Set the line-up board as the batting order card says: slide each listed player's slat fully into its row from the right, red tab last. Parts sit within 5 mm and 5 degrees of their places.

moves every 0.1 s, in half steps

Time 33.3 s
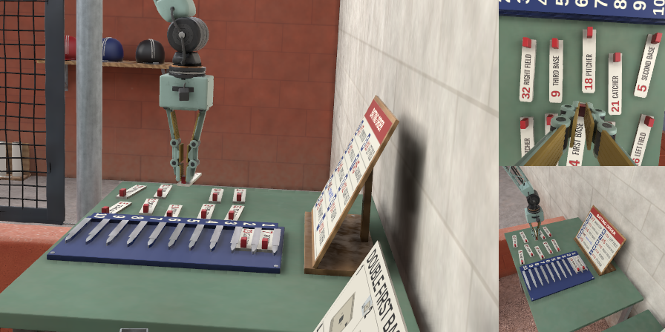C510 R465596737500600501401500514011e403412750

R519494398497498500500
R518498393
R518502390496498499500
R519502389
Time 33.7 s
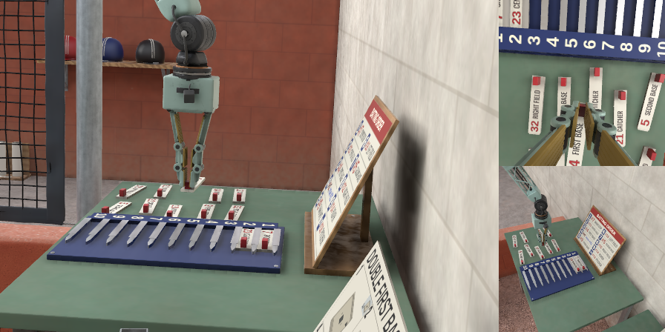C510 R469595715499600501401499513011e403416737

R521502390496498499500
R521500390
R521502390496498499500
R521500390
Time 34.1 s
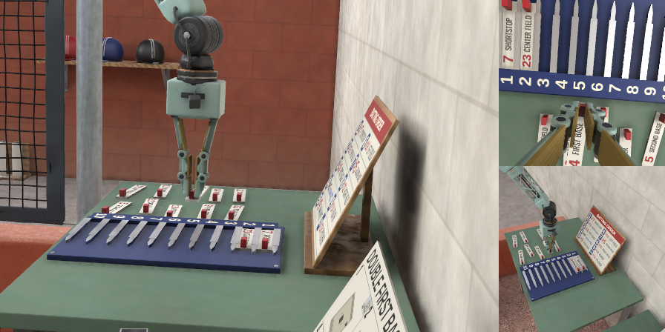C510 R473595691499600501401499511011e404422723

R521502390
R519502392494498497500
R519502392
R521500390496498499500
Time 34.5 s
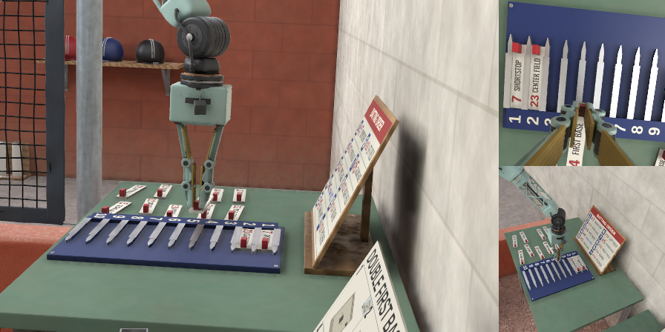C510 R478595667499600500401499510011e404430710

R521502390
R521502390497498497500
R521502390
R521502390494498497500
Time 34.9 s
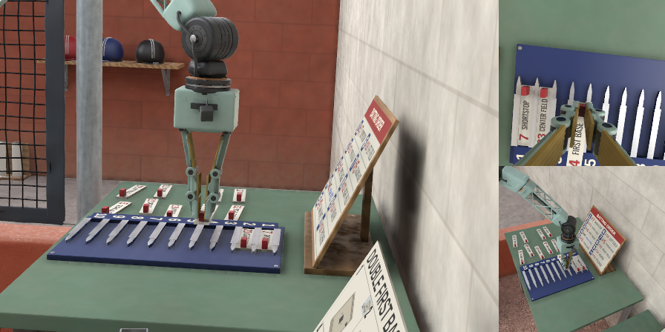C510 R482595643499600501400499509011e405441696

R522502392
R521502390494498497500
R521504390
R521506393496498499500
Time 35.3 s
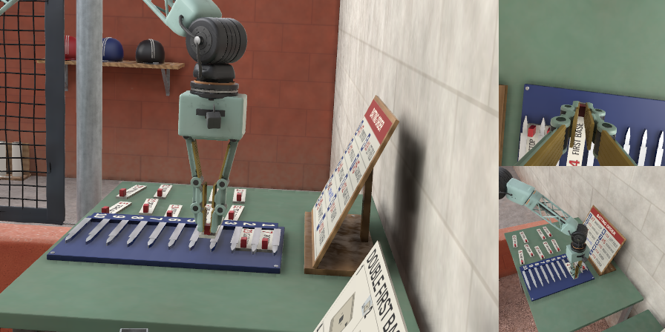C510 R486595622499600500400499507011e406455684

R520512403
R517520417
R514528442496498496500
R509528462
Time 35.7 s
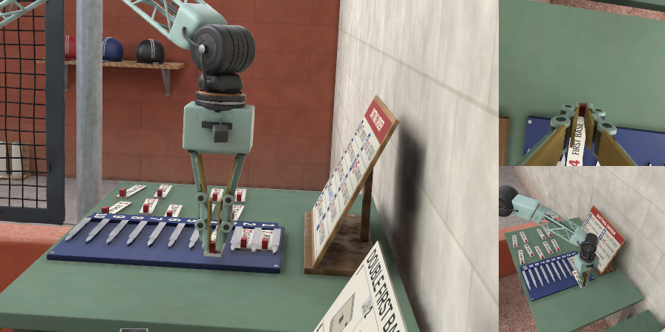C510 R490599601498600500400498506011e408473674

R506522481
R504516496
R501508501497500500500
hold
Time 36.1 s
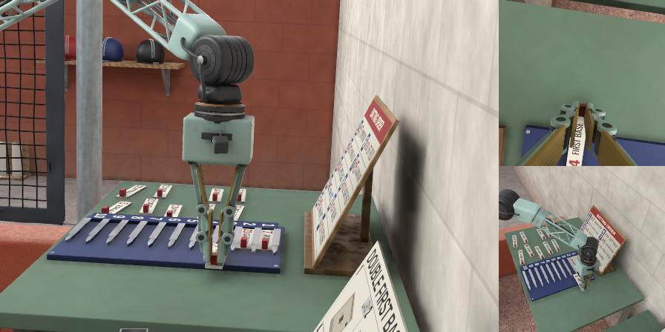C510 R491603598500600498400500506011e408475673

R500500503
hold
hold
hold
R499506504
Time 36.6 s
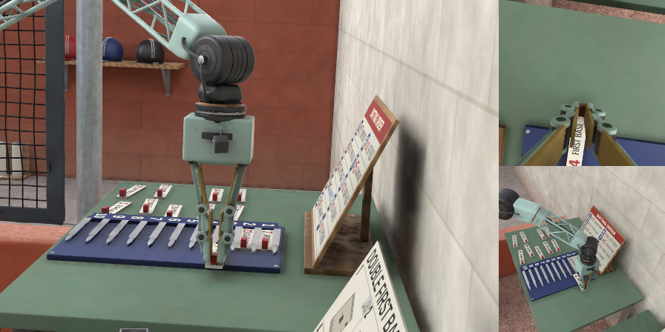C510 R491603599499600498400500506011e408475673

R499510510
R501514517
R501512520
R501510523
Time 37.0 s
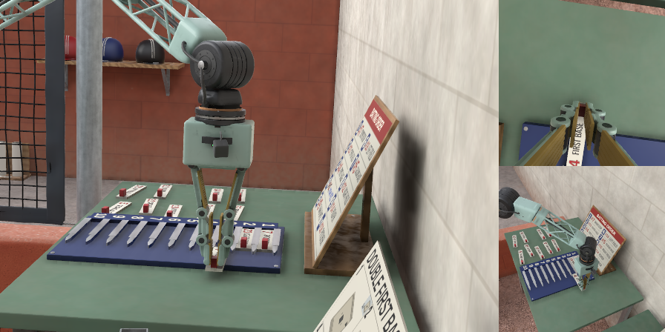C510 R491605602499600498400500506011e409473675

R502504527
R503502535
R503502541
R503502547
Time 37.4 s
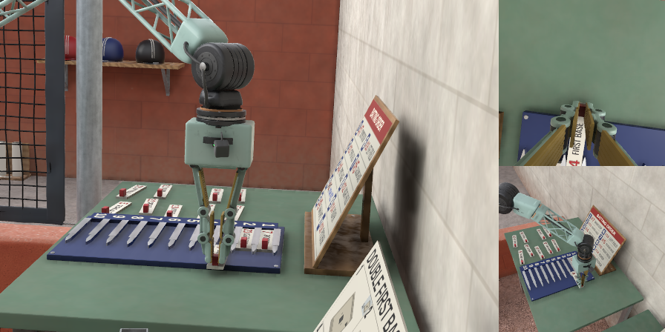C510 R491606608500600498400500506011e410469678

R503502555503500500500
R505502559
R505502565504500501500
R504502569
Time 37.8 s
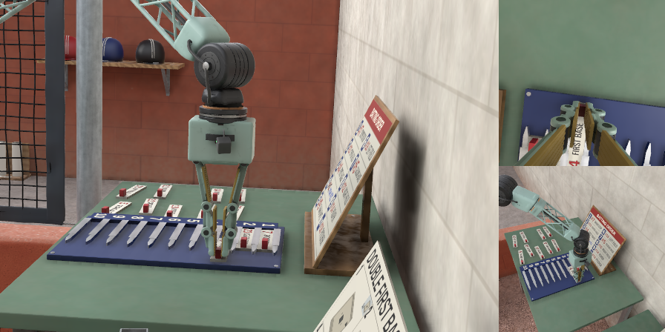C510 R492606620500600499400500506011e411462685

R504500566
R505500562
R503500555
R504500542
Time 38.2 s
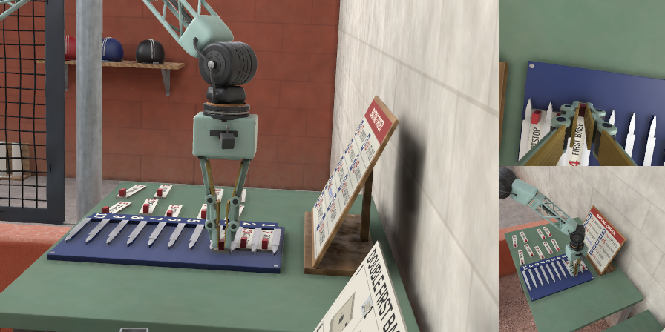C510 R493607636500600499400500506011e412456692

R501500531
R502500521
R500500514
R500500506
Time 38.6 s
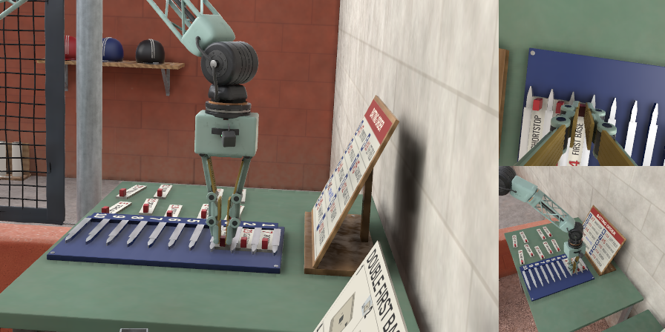C510 R493607641500600500400500506011e413454695

hold
R500500503
hold
R500500503500500500519
hold
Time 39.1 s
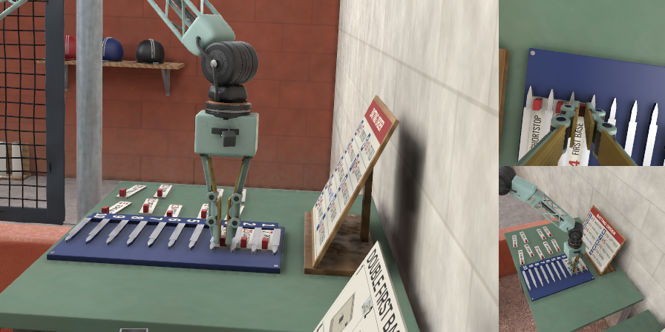C510 R493607641500600499400500506011e413453695

R500500500
R501500499503500500500
R500498497
hold
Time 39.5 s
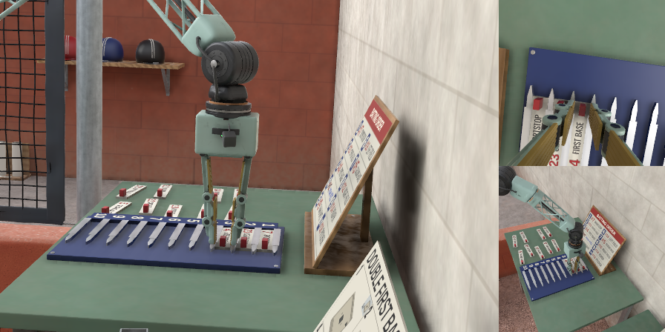C510 R493606641500600500400500506030e413454694

hold
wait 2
R500492500
R500482500
R499472501
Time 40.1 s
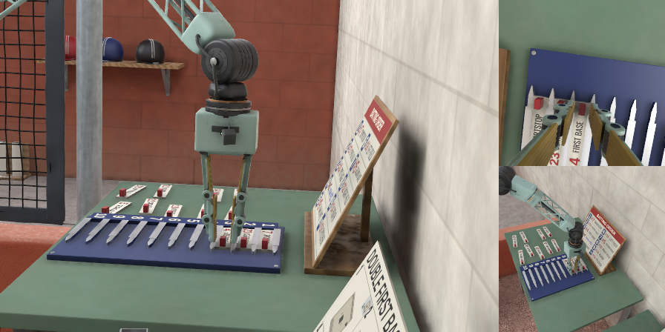C510 R493605641500600500400500506030e412453695

R497468506
R486470520
R474474536
R462484555500498500500
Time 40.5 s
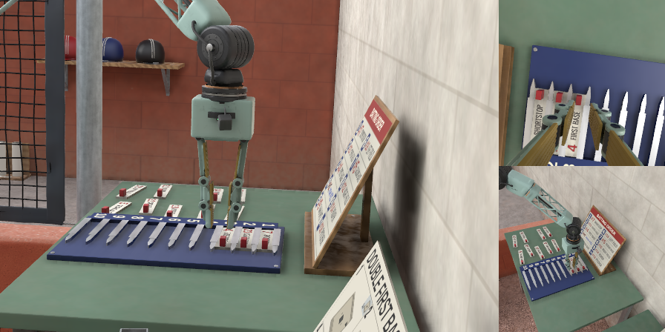C510 R490598645500600500400500506030e409445698

R454494569
R447500582500498503500
R443500587500496503500
R441498590
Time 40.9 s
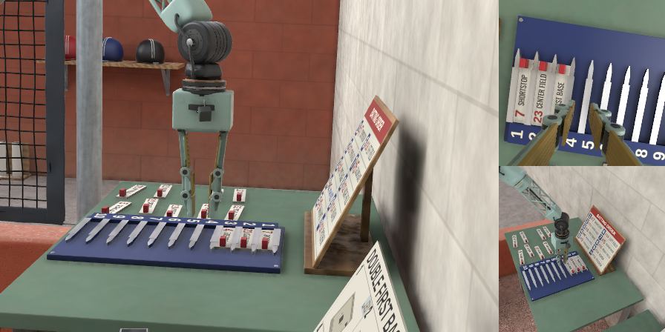C510 R479598662501600499400501504030e404432707

R441498590503498503500
R441500592
R441500590504498504500
R441500590504496504500
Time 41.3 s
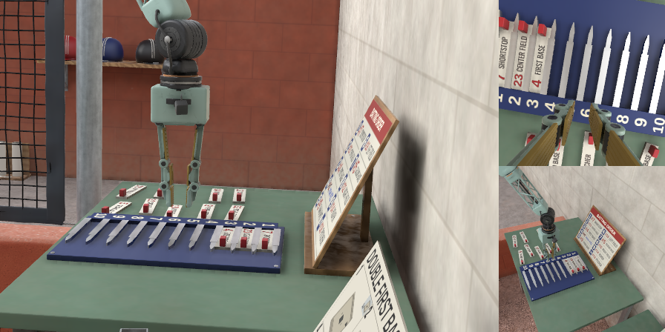C510 R467598679501600498400501503030e399421717

R441500590
R442500588503498503500
R443500587503496503500
R447504579
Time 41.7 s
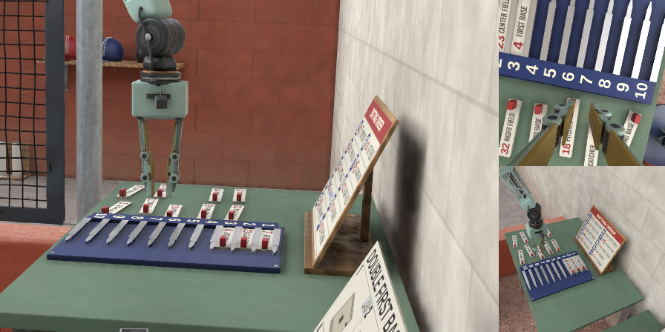C510 R454598699502600498400502501030e395412728

R454510569
R466516551504498504500
R478518532
R491518513
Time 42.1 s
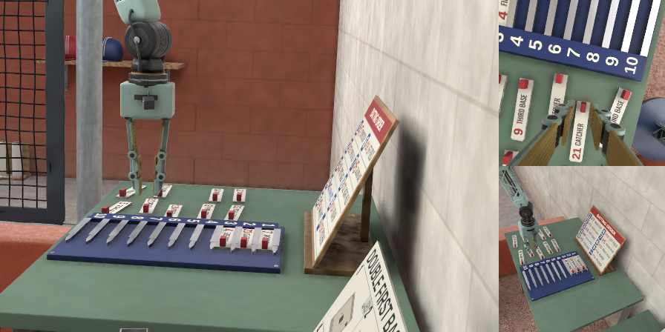C510 R444600713501600499400501499030e395410733

R497512506
R500506500
R500502500
hold
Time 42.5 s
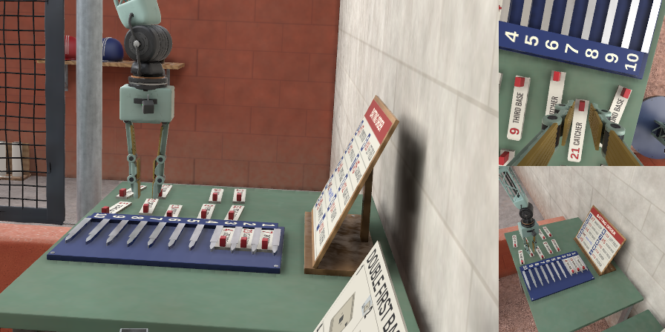C510 R444602713500600500400500499030e396411732

hold
R500512500
R500524500
R500530500
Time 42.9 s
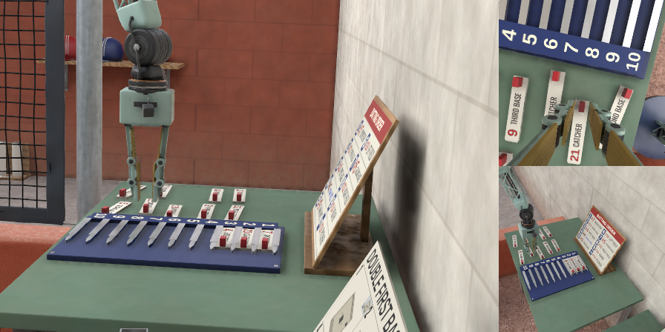C510 R444604713500600500400500499030e398413732

R500524500
R500518500
R500514500500500500470
R500508500
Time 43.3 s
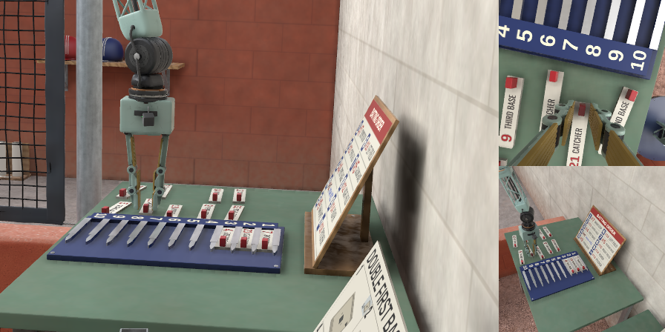C510 R444609713500600500400500499030e401416730

hold
hold
hold
hold
hold
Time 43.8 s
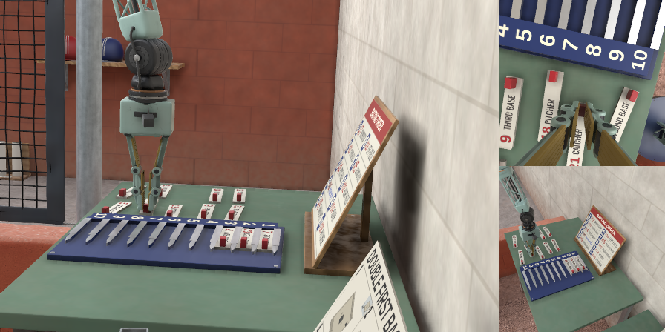C510 R444610713500600500400500499011e401417730

hold
R500492500
R500480500
R499466499
R501458496
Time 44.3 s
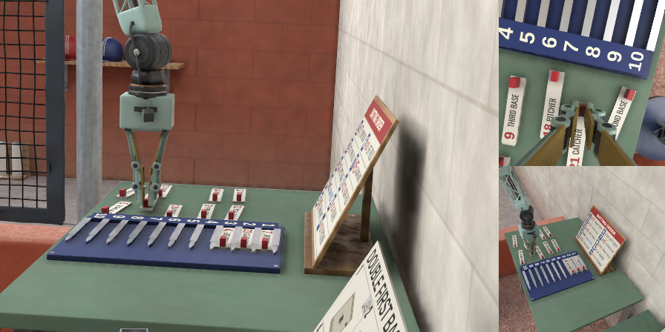C510 R444607713500600500400500499011e398414731

R506454479
R513456460
R519470439500502500500
R524484421
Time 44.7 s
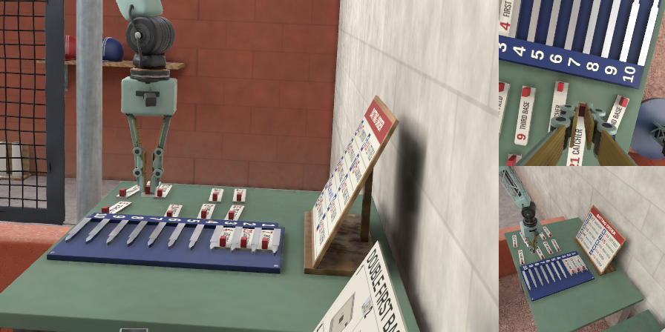C510 R447597705500600501400500499011e393410729

R528494406497502500500
R531498400497502500500
R532500399
R531500397496502499500
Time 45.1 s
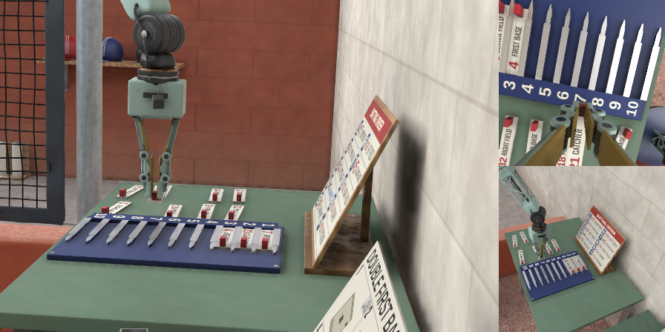C510 R453595684499600501400499500011e394415717

R534502397
R532502399494502497500
R532502399
R532500399496502499500
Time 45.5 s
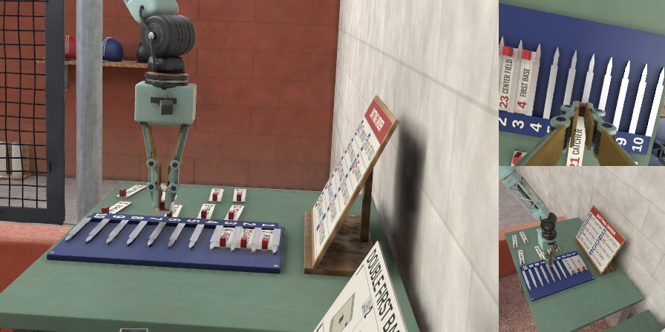C510 R460595662499600500400499502011e395424706

R532502396
R531502397497502497500
R531502397496502496500
R532502399494502497500
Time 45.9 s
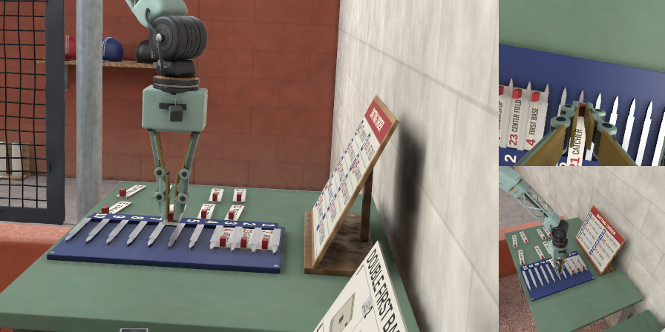C510 R467595639499600501400499503011e397434694

R534502397494502497500
R534502397
R531504400496502496500
R532508404
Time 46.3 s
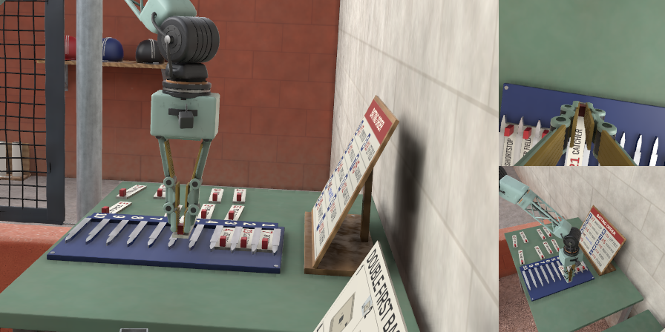C510 R473595620499600500400499504011e400448682

R528514411494502497500
R524520424
R518526448496502499500
R512526467
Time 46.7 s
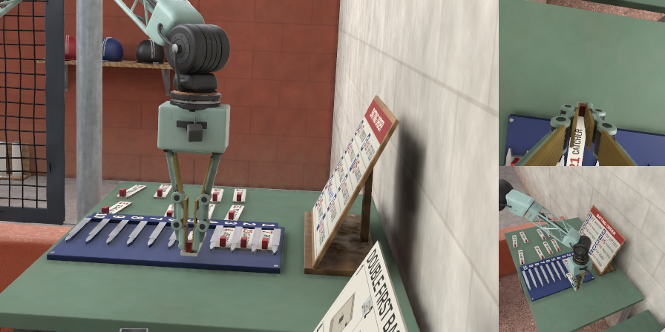C510 R479599601499600500400499506011e402463673

R505522486
R503514497497500497500
R501508501
hold
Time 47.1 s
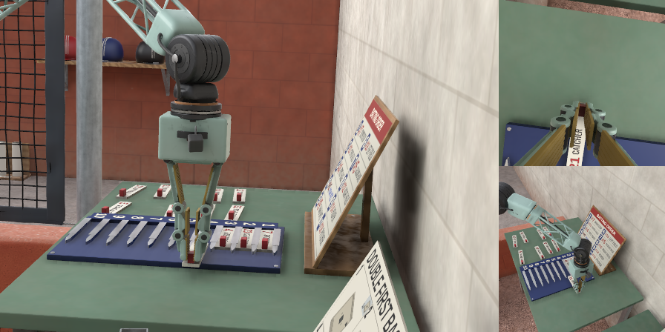C510 R480603599500600498400500506011e403465673

hold
hold
R499506504
R498510511
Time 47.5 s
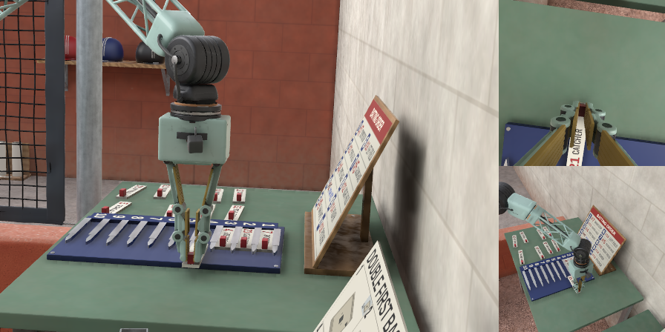C510 R480603599500600498400500506011e403465673

R501514517
R502512518
R502510524
R501506528
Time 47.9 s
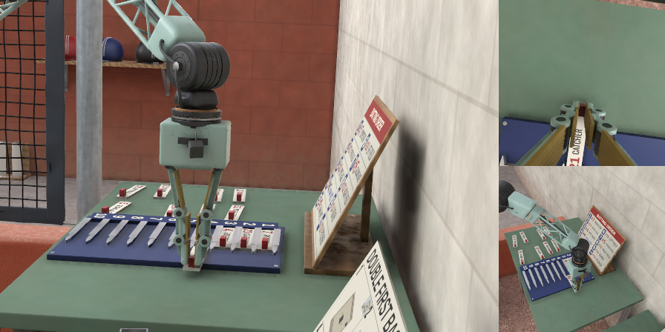C510 R480606604500600498400500506011e404464675

R503500535
R503502541
R504502548501500501500
R505502554
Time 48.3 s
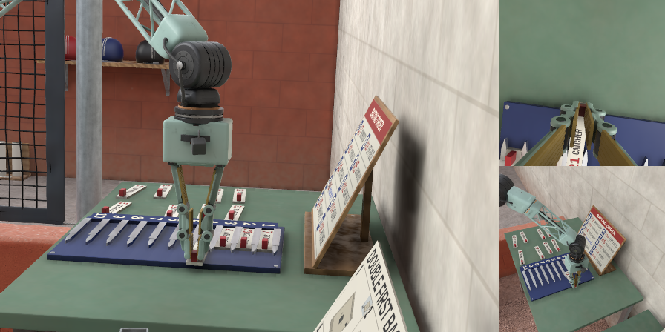C510 R481606613500600498400500506011e405459679

R503502561504500501500
R504502566
R505500568
R504500566
